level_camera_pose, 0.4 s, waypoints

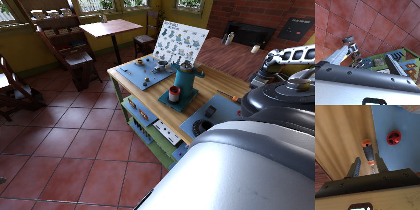R 496 413 459, 5 100 3, -75 6 -66, 42. L -392 341 -3, 0 100 0, -21 0 98, 110. Base. Head -42 47. Camera 1265, 0 73 68, 100 0 0
R624603365505600503425506434042 L402585249500600500479500598110 B500500500 E500500

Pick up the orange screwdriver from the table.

R624604364500600500425500434042
